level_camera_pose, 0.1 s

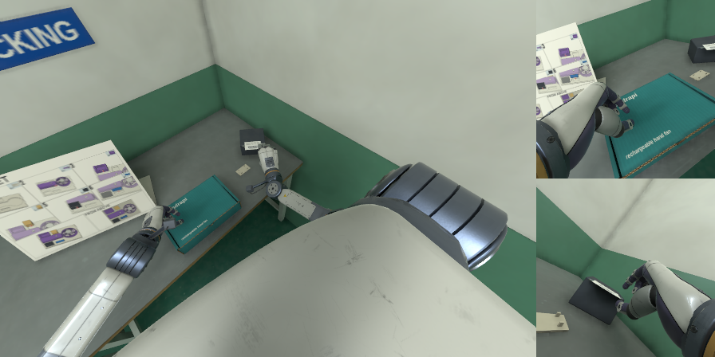R -34 626 567, -22 50 84, -12 -87 49, 14, tips 15 26 124, 15 68 125, 6 43 74, -10 41 66, -22 39 59. L -309 611 245, 26 90 34, 58 14 -80, 5, tips 15 -33 125, 15 -61 126, 6 -44 75, -10 -40 67, -21 -39 59. Base. Camera 1517, 0 83 55, 100 0 0
R491657392478550584488413549014t500500500i500500500m500500500r500500500l500500500 L423653311526590534558514420005t500500500i500500500m500500500r500500500l500500500 B500500500

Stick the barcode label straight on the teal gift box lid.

R492657392479550584488414549014m500500499 L423652314530588536566507425005
